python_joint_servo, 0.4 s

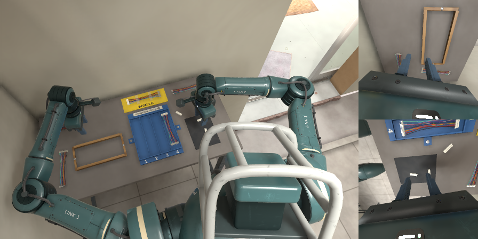R joints 88 28 -86 102 -88 93 -25, 427 -72 897, -5 2 -100, 99 15 -4, 39. L joints 90 56 -85 81 90 -95 -77, 516 367 914, -1 0 -100, -98 21 1, 38. Torso joints 321. Base. Camera -9 158 1812, 44 -14 -89, -30 -95 1
right.servo_j([1.541, 0.492, -1.508, 1.778, -1.535, 1.618, -0.433])
right.gripper.move(0.039)
left.servo_j([1.571, 0.979, -1.489, 1.414, 1.564, -1.666, -1.345])
left.gripper.move(0.038)
torso.move(0.321)
base.move(0.000, 0.000, 0.000)

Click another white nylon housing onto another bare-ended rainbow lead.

right.servo_j([1.520, 0.602, -1.538, 1.957, -1.608, 1.585, -0.018])
left.servo_j([1.524, 0.742, -1.522, 0.830, 1.530, -1.570, -1.506])
